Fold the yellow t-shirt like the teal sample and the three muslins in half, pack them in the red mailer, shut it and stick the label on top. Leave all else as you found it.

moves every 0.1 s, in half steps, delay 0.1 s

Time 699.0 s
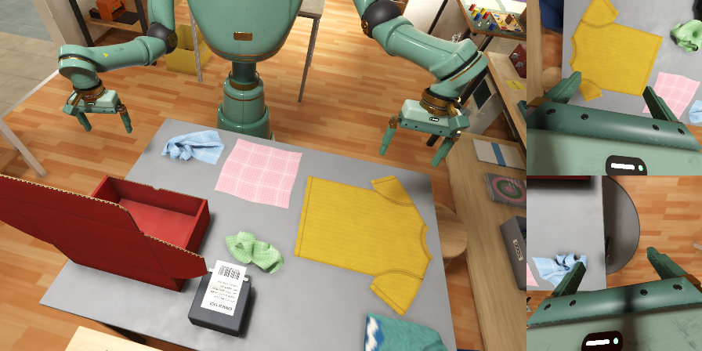C552 R397661412501600500400501499110e431620474 L596626364495598480403500523110e584585445

L491502508 B502508497
L488502508 B502509497
L487502510 B503509497
L488502511 B503509497
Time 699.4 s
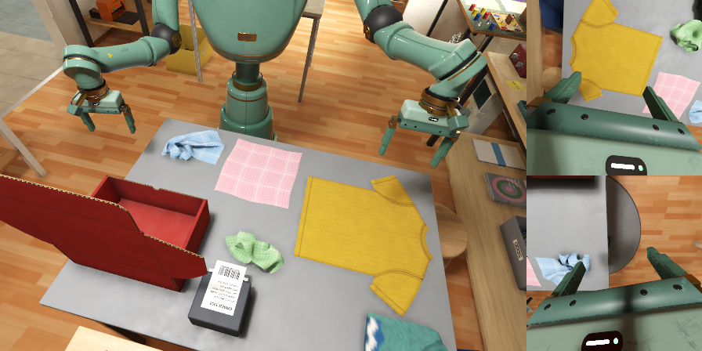C552 R400661412501600500400501500110e434620474 L596626364495598480403500523110e587588445

L487502510500498500500 B503510497
L487502510 B503510497
L485502511 B503510497
L484502510500498500500 B503511497
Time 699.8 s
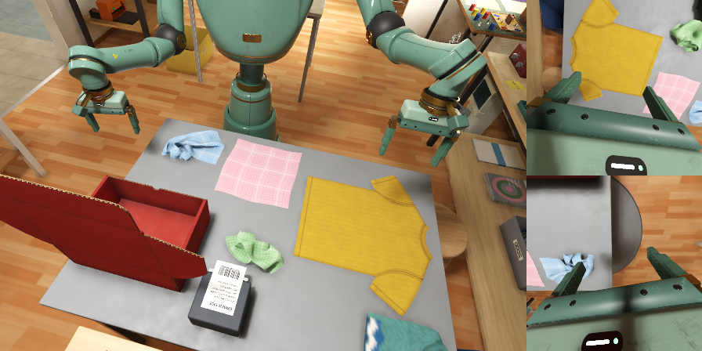C552 R404661411501600500400501501110e438620473 L595626364495598479403500523110e590591445

L483502512 B503512496
L484504513 B503512496
L484502513502498501500 B503512496
L483502514 B504513496
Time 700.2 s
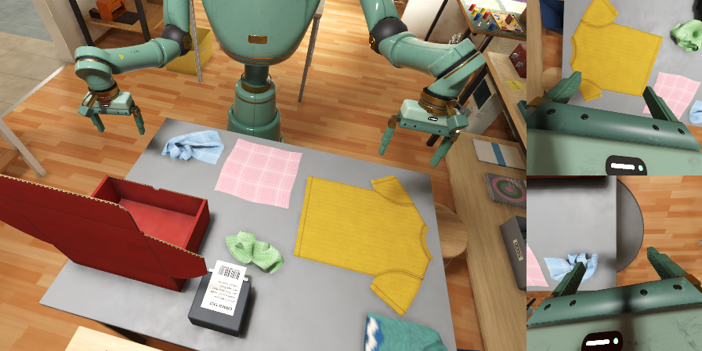C552 R408661411501600500400501502110e443620472 L595626365495598480403500523110e593595445

L481502513500498500500 B504513496
L483504512 B504513496
L481504513 B504514495
L480502515500498500500 B504515495
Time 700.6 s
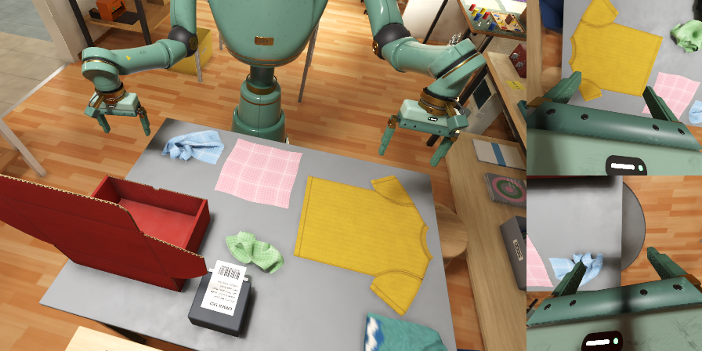C552 R411661411501600500400501503110e447620472 L595626364495598479403500523110e596597444

L480502515 B504515495
L480502515502498501500 B504514495
L479504516 B504515495
L479504516500498500500 B505515496
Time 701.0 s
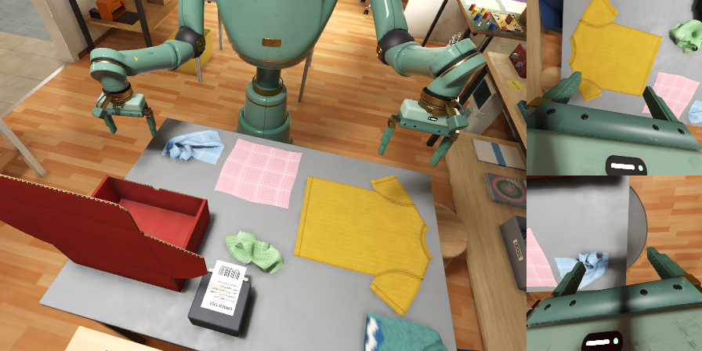C552 R417661410501600500400501505110e454620470 L595626365495598480403500523110e600601442

L479502516 B505515495
L477502515500498500500 B504516495
L477502515 B504516495
L480502518500498500500 B505516495
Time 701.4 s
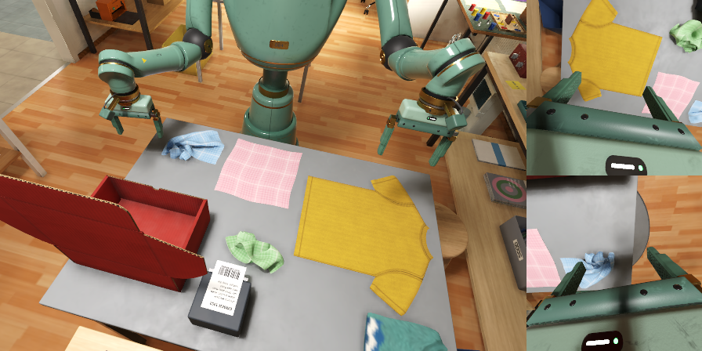C552 R422661409501600500400501506110e460620469 L595626365495598479403500523110e604604441

L478504518502498501500 B505517495
L477504515502498501500 B505517495
L477504515500498500500 B505516494
L476504517500498500500 B505517494
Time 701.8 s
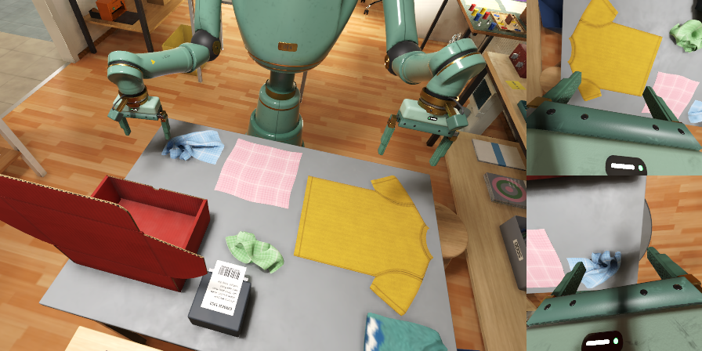C552 R428661408501600500400501508110e466620467 L595626364495598479403500523110e607607439

L475502518500498500500 B504517495
L478502518500498500500 B504517495
L478504518 B505517495
L476504517502498501500 B505517494
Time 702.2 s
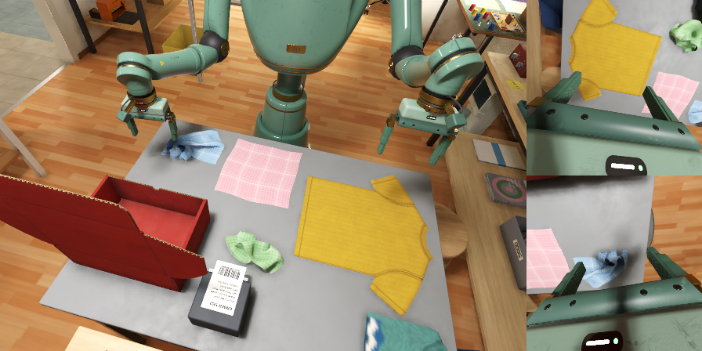C552 R433660407501600500400501510110e473620466 L595626365495598479403500523110e611609438

L476504514503496500500 B505517494
L476504517 B505517494
L478504518500498500500 B505517495
L476504517 B505517495
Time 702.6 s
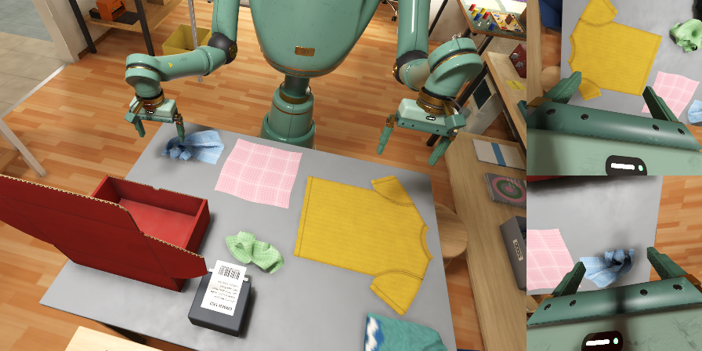C552 R439661406501600500401501511110e480620464 L594626365495598480403500523110e614611435

L476504517500498500500 B505517495
L476504517 B505517494
L477504515500498500500 B505517494
L477504515 B505517495
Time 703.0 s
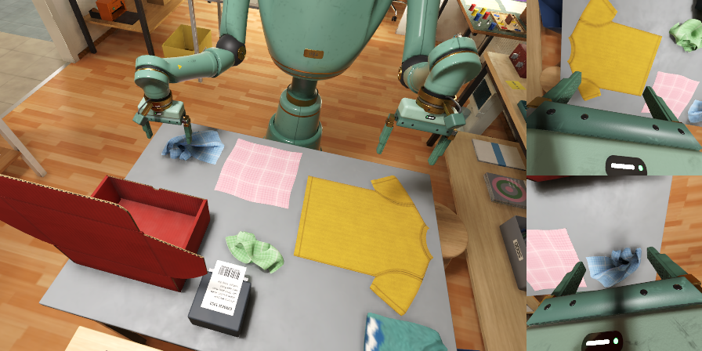C552 R444661405501600500401501513110e486620462 L594626365495598480403500523110e618612433

L477504515500498500500 B505517495
L476506514500498500500 B505516495
L476506514500498500500 B504516495
L477504515500498500500e512496495 B504516495
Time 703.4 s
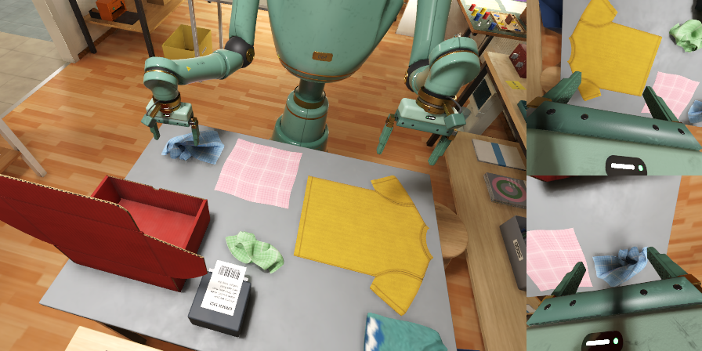C552 R450661404501600500401501515110e492620460 L594625365496598479403500523110e622613430

L479504516e518494491 B505516495
L479506513502498501500e515494491 B505516495
L477506512502498501500e512492492 B504515495
L479504513500498500500e512492492 B504515495
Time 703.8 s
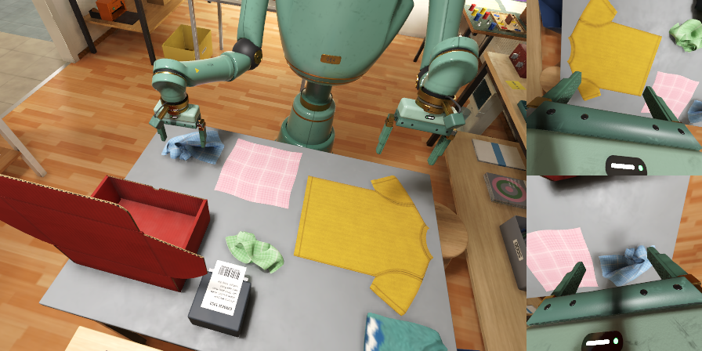C552 R455661402501600500401501516110e498620458 L594626365495598480403500523110e630613426

L479504516500498500500e512492492 B504515495
L481504513e510492490 B504515495
L481504510499498502500e509492489 B504514495
L480504512e509492489 B504514496
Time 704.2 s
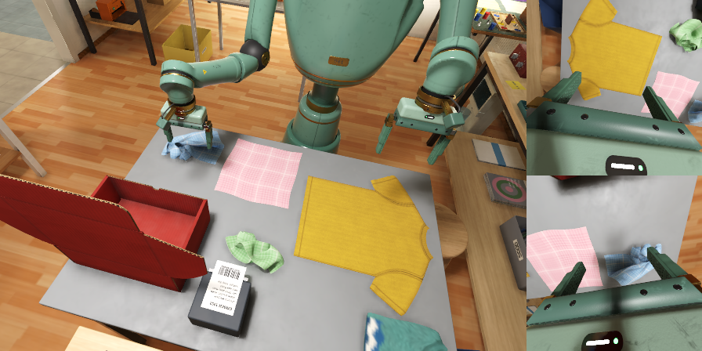C552 R460661401501600500402501518110e504620457 L594625365495598479403500523110e636613422

L479504513502498501500e507492488 B504514496
L481504513 B504513496
L483506512500498500500 B504512496
L483504512 B504512496
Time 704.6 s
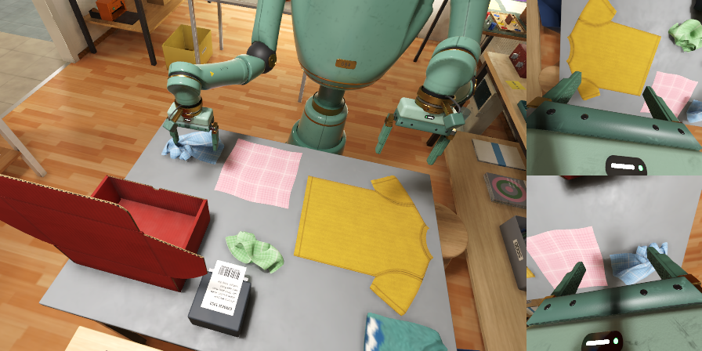C552 R464661400501600500402501519110e509621455 L593626365495598480403500523110e640612417

L483504512 B504512496
L485504511 B503512496
L484504510502498501500 B503512496
L484504510 B503511496
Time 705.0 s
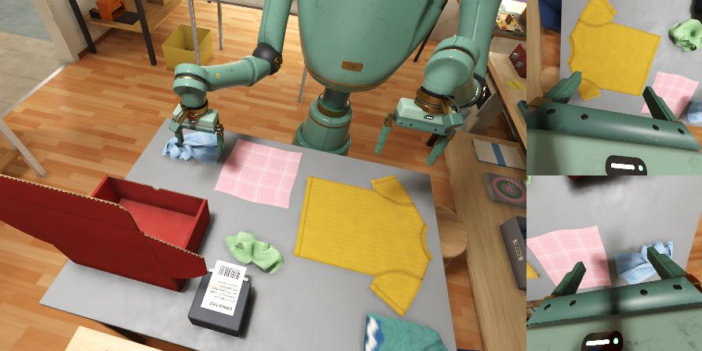C552 R468661399501600500402501520110e513621453 L593626365495598480403500523110e644611413

L485504509 B503510497
L485504509 B503510497
L487504510500498500500 B503510497
L488504508 B502509497
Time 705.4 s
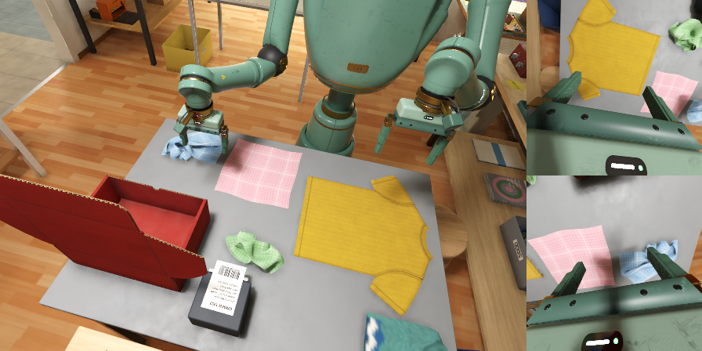C552 R471661398501600500402501521110e517621452 L593626365495598480403500523110e647611409

L489502507e497494495 B502508497
L488502508e497494495 B502508498
L488504508e500492490 B502507498
L491506505500498500500 B502507498
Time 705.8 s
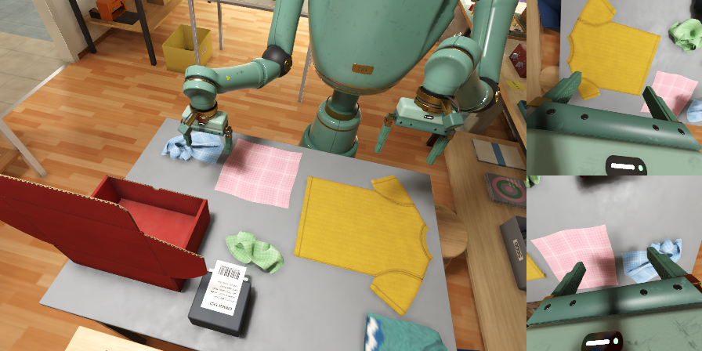C552 R474661398501600500402501522110e520620451 L593626365495598480403500523110e649611407

L491504505 B502507498
L492502506 B502506498
L493504505 B502505498
L493504505 B501505498
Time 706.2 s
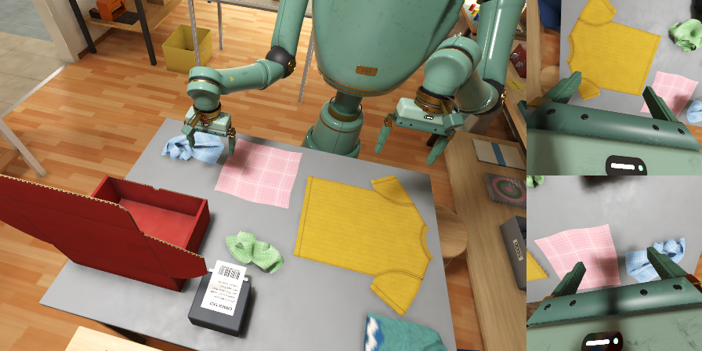C552 R476661397501600500402501522110e522620450 L593626365495598480403500523110e650610405

L493504505 B501504499
L495504503 B501503499
L496504502 B501503499
L496504502 B501503499
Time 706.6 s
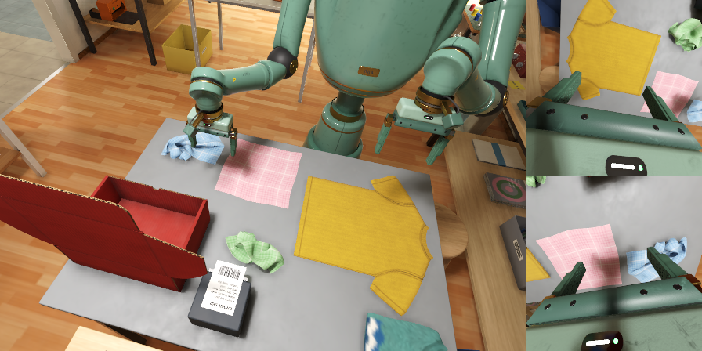C552 R477661396501600500403501522110e524621449 L593626365495598480403500523110e651610404

L497502500499498502500
L497502500
B500500499
hold
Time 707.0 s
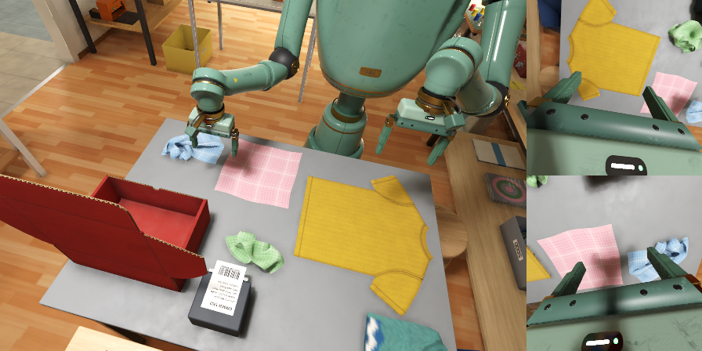C552 R477661396501600500403501523110e524620449 L593626365495598480403500522110e651610403

L499504502
hold
hold
hold
R499502502 L499508502
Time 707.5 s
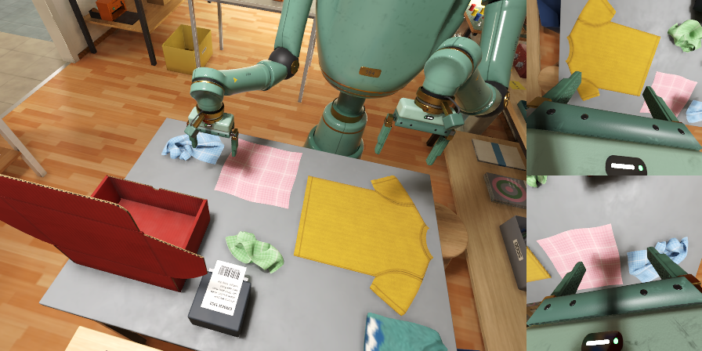C552 R477661396501600500403501523110e524620449 L593626365495598480403500523110e651610404

Re490512502 L500516500e505506488
R499500502e485526503 L498526499e507514485
Re478532505 L498534499e508520481
R498502499e472534506 L497536500e508522484
